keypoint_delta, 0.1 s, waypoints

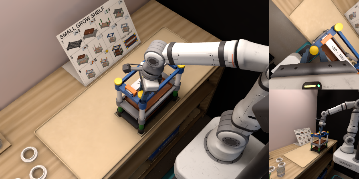R 35 957 618, -18 98 -3, -18 0 98, 31. Base. Camera 1286, 0 83 55, 100 0 0

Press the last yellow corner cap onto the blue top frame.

R504520498500501515504501491 B500500500
